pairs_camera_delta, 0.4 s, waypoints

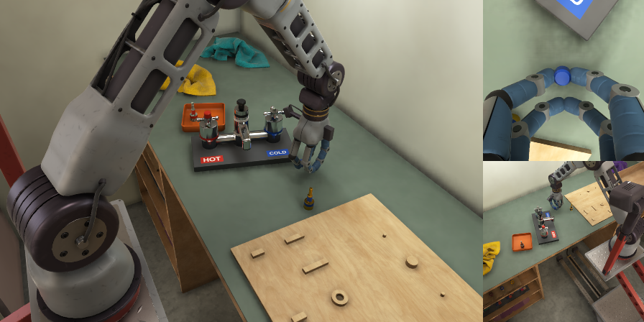R 169 9 1014, 0 77 63, 71 -45 55, 12, tips 18 -15 146, 18 13 146, -18 6 143, -18 -5 143. Base. Camera 690, -1 -77 -64

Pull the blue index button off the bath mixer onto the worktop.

position x=+1 y=+19 z=+15 rotation rx=+0.0 ry=+0.1 rz=-0.2 grip=-12 thumb thumb_x=+0 thumb_y=+14 thumb_z=-6 index index_x=+0 index_y=-20 index_z=-9 middle middle_x=+0 middle_y=-11 middle_z=-5 ring ring_x=+0 ring_y=+11 ring_z=-5 | base forward=+0 left=+0 turn_left=+0.0
